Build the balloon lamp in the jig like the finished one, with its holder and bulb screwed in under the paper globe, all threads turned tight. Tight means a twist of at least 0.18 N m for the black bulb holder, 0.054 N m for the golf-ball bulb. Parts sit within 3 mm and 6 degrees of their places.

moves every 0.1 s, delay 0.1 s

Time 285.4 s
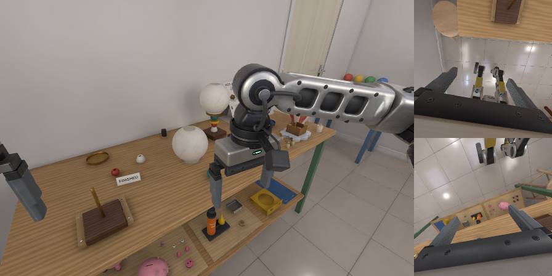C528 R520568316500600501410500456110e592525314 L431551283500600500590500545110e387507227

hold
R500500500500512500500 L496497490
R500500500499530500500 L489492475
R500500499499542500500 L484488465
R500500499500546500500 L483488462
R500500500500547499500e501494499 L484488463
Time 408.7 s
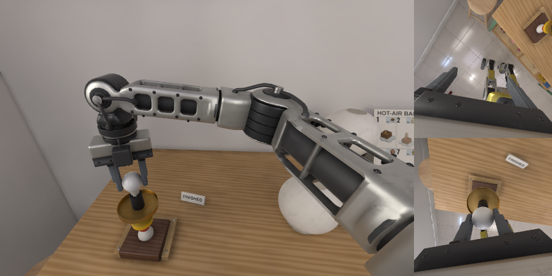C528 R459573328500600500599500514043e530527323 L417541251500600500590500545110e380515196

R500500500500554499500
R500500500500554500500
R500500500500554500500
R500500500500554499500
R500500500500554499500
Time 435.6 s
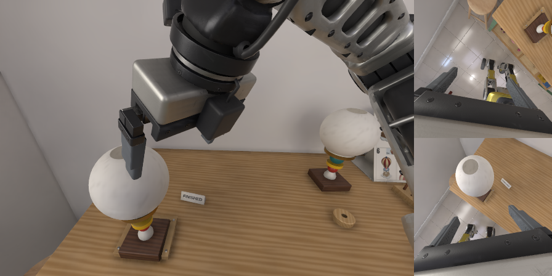C528 R491532301467588534572500569110e569504318 L417540251500600500590500545110e380514196

done
